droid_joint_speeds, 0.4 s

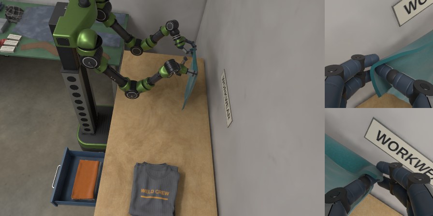R joints 1 33 110 37 -103 50, 737 -150 1252, 91 10 -40, 32 -78 54, 0, tips 0 -6 145, 12 5 148, -12 4 147. L joints -7 36 106 35 -102 50, 747 72 1260, 90 -17 -40, -39 -75 -54, 0, tips 0 3 141, 12 -8 145, -12 -6 144. Torso joints 683. Base. Camera 383 -1261 2432, 9 56 -82, 99 -1 10

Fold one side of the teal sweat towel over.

[0.01, -0.17, -0.02, 0.02, 0.05, -0.06, 1.00, 0.000, 0.000, 0.000, 0.000, 0.000, 0.000, 0.000, 0.000, 0.000, 0.00, -0.19, -0.02, 0.00, 0.06, -0.07, 1.00, 0.000, 0.000, 0.000, 0.000, 0.000, 0.000, 0.000, 0.000, 0.000, 0.000, 0.000, 0.000, 0.000]
